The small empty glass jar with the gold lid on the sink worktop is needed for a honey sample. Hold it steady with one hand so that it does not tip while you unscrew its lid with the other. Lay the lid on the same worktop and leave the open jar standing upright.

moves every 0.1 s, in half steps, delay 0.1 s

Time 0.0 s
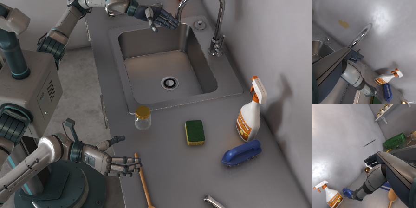C552 R486738392587524543548476416093t515490622i521603619m504605623r487605619l472601598e364777362 L515737532561523424428477435093t515510622i521397619m504395623r487394619l472398598e418768604

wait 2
Li501500500r500508502l500502501
Li502500500m501500500r500536501l501519507
Li502500500m502500500r501558485l504543503
Lr503559464l509560482
Lr504537463l509547467
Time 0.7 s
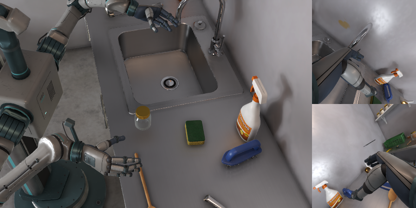C552 R486738392587524543548476416093t515490622i521603619m504605623r487605619l472601598e364777362 L515737532561523424428477435093t515510622i523397619m505395623r487431620l473420605e418768604

Lr503515473
Lr501502490l502505488
Lt500499500i500501500m500501500r500501495l502502494
R501504506501500502500 L501504490503502494500t500496501m500502501r500501497
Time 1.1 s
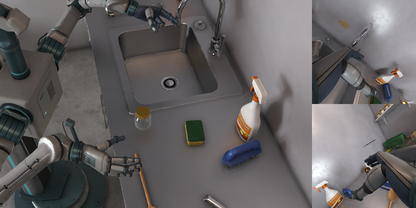C552 R486738392587524543548476416093t515490622i521603619m504605623r487605619l472601598e364777362 L515737532561523424428477435093t515510622i523397619m506395623r491468582l481467575e418768604

R502510517503502505500 L507510476508508485500t500491502i500504502m500505501r500502496l502501496
R505516531503506510500 L509518454511514474500t500497501i500501501m500502500r500500498l501500499
R506522545504508512500 L505524434514520463500t500491501i500504501m500504500r500501497l501500498
R505526552504508512500 L498526421516524457500t500502499i500499499m500499499r500499500l500500501
